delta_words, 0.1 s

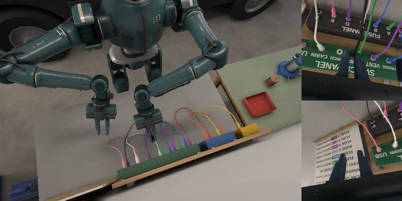R -164 701 150, -2 71 -71, 100 2 0, 25. L 47 719 130, 23 71 -67, 95 -2 31, 11. Base. Camera 1760, 5 92 39, 100 -5 0

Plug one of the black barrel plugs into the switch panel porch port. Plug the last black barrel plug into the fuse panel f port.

R left 1 up 1 tipaway 0 L right 1 down 2 near 4 tipaway 0 close 11 B500500500
